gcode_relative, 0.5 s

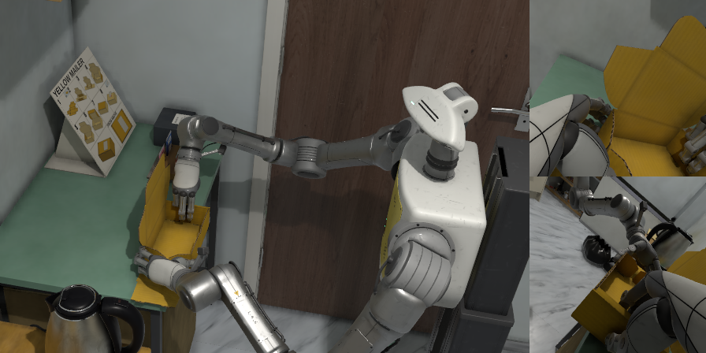R 647 -218 32, 3 12 -99, -8 99 12, 4, tips 17 41 133, 25 62 134, 6 61 134, -11 47 58. L 643 -34 38, 3 -89 -45, -100 -4 1, 104, tips 9 12 130, 27 -125 126, 9 -125 129, -12 -118 128. Base. Camera 273 1370 1347, 9 -81 -58, -98 -16 8

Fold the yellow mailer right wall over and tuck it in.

T1 G91 G1 X0.0 Y-1.6 Z-0.3 A-2.2 B-0.1 C-0.2 S0.0
T1 M100 (thumb) 0.1 -0.1 -1.0
T2 G91 G1 X0.0 Y0.0 Z0.0 A0.0 B0.0 C0.0 S103.4
